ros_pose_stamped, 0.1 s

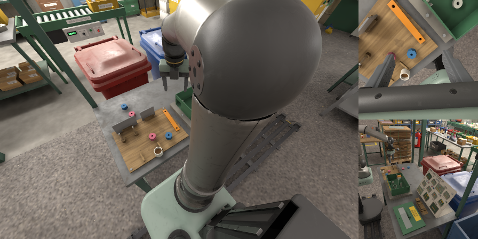R 373 -144 254, 0 0 -100, -62 -78 0, 73. Base. Camera -8 107 642, 48 -34 -80, -58 -82 0
pose: {position: {x: 0.3728, y: -0.1436, z: 0.2541}, orientation: {x: 0.944, y: -0.331, z: 0.000, w: 0.002}}
gripper: {position: 0.0733}
base: {forward: 0.0000, left: 0.0000, turn_left: 0.000}

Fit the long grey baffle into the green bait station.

pose: {position: {x: 0.3907, y: -0.1011, z: 0.2331}, orientation: {x: 0.918, y: -0.396, z: 0.000, w: 0.002}}
gripper: {position: 0.0673}
